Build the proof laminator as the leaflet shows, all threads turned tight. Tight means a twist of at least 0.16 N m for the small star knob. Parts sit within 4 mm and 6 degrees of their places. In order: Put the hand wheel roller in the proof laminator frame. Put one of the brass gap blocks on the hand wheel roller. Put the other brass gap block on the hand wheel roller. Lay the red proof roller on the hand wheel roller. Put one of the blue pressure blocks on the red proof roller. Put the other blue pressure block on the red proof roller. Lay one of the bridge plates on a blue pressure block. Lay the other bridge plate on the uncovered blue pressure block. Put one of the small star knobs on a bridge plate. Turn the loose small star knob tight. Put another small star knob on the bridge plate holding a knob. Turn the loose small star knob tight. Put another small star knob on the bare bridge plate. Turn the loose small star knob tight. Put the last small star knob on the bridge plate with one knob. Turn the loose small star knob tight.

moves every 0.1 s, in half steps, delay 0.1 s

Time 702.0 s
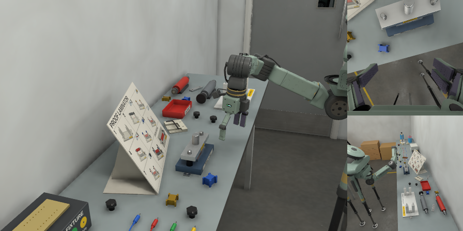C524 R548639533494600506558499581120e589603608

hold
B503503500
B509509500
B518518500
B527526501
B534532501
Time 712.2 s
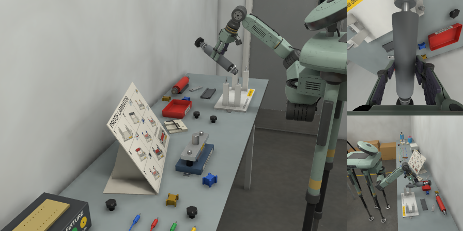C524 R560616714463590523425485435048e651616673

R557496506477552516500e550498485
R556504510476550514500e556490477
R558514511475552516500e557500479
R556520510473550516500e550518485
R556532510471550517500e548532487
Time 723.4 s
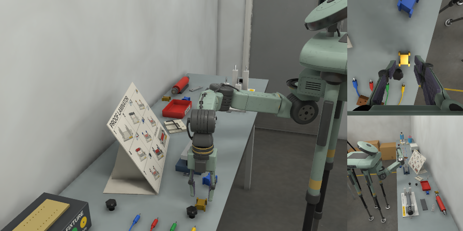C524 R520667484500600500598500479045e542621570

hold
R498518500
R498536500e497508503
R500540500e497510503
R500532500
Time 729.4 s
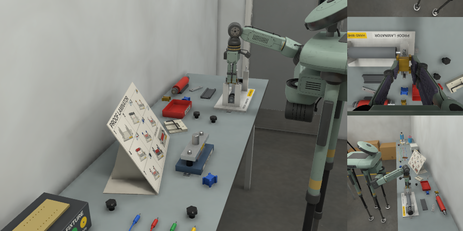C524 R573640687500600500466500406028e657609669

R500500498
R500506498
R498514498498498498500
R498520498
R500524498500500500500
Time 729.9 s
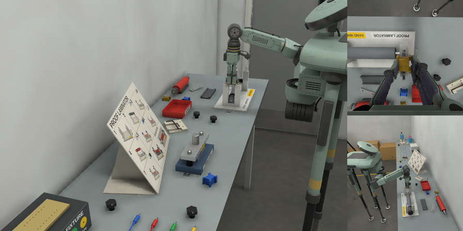C524 R573643686501600499467500406028e656610669

R500536498
R500548498
R500554498e509522504
R500552498e509522504
R500544498e507522505
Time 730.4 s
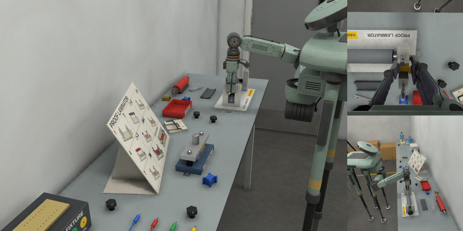C524 R573655686500600500466500406028e659616670

R500532498e505516503
R500516498
R500504498
hold
hold
R500500498500500500513
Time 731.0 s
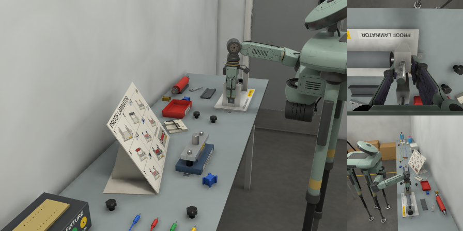C524 R573660686500600500466500406028e660619671

hold
hold
hold
hold
hold
R500488500
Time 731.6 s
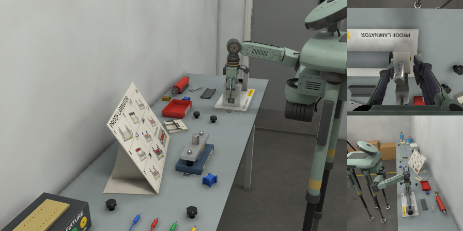C524 R573660686500600500467500406041e660619671

R500466500
R500434500
R500404502e483450489
R498400500507500505500e494448483
R498418502524500515500e519458475
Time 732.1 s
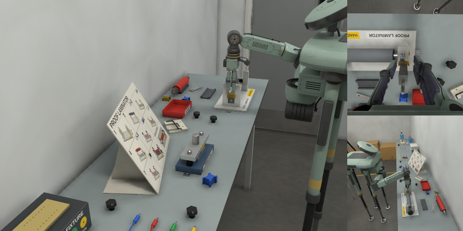C524 R573643686499600501466500406041e657609669

R494438512540500522500
R485440526549500526500
R471454552545500525500
R453480582533500519500e493506506
R450500587522500514500e476508514
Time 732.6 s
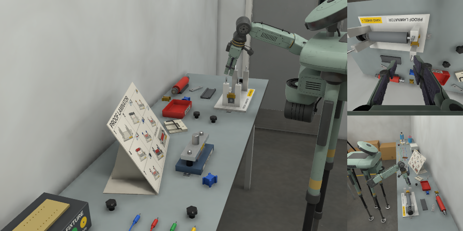C524 R568628695480591536464527411041e663606665

R460500569514500509500e478508513
R477498542e484506510
R492500518
R497502505
R500500500502500502500
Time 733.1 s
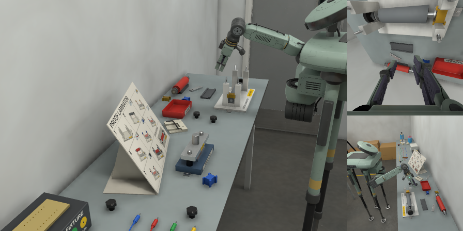C524 R561628708475587543462533413041e659607667

hold
R500502500500500500500
hold
hold
hold
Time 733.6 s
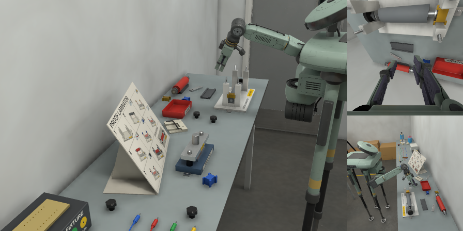C524 R561628708475586544462533414041e659607667

R500502498
hold
R500500500
hold
B500499500
B502496498
B507489495
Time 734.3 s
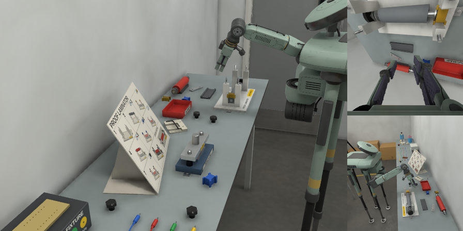C524 R561628708475586544462533414041e660607668

B513481491
B518474488
B521469486
B524464484
B526461483
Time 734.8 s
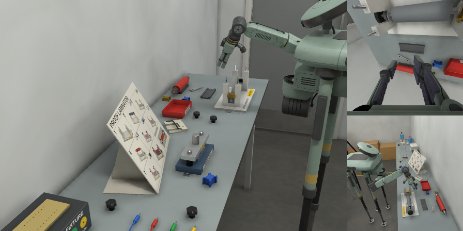C524 R567628728477586545458533415041e665607686

B526461482
B525462482
B523466484
B520470486
B517475489
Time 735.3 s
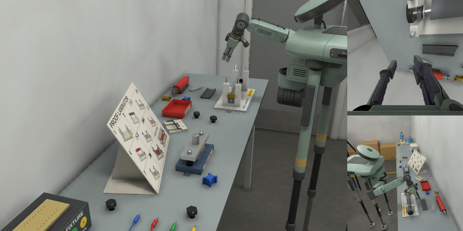C524 R578628759480586546453533418041e672607710

B512482492
B507490495
hold
hold
hold
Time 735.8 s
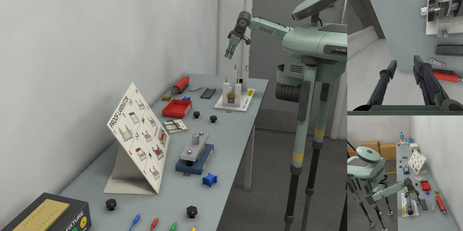C524 R582628769481586547451533419041e675607716

hold
hold
hold
R481494490498500501504
R458490479498498501500
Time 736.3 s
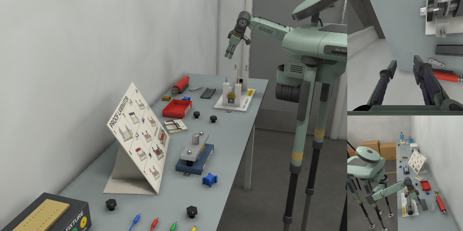C524 R582628769481586547451533419041e673607717

R429498464496496501500
R407510451496494506500e434514535
R394522443495492508500e429526539
R390528444495490510500e433520531
R393528446496490512500e434512522
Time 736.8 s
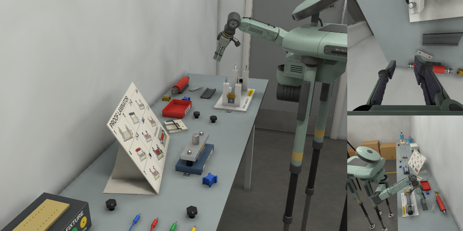C524 R558630757474587542454527415045e656609725

R392530444496490512500e432512518
R391536442495488510500e425512517
R395538445496488508500e425514515
R395540445496490508500e419516511
R395542445494490507500e417518507
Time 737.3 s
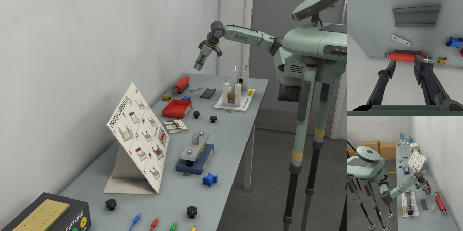C524 R529639741463586535461520410045e635613729

R397544446492490503500e409518501
R397546446490490497500e400516494
R400552449488492490500
R400556449482492481500
R411562456478494468500
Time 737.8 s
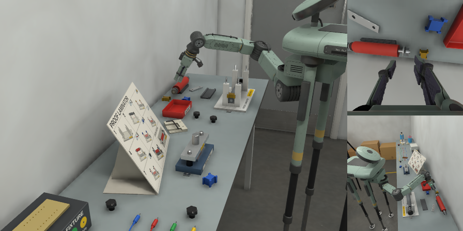C524 R501652727465590524469513406045e606618726

R424566460474496458500e355520436
R452558473478496463500e384512438
R478540487485498476500e428508456
R495520498491500488500
hold
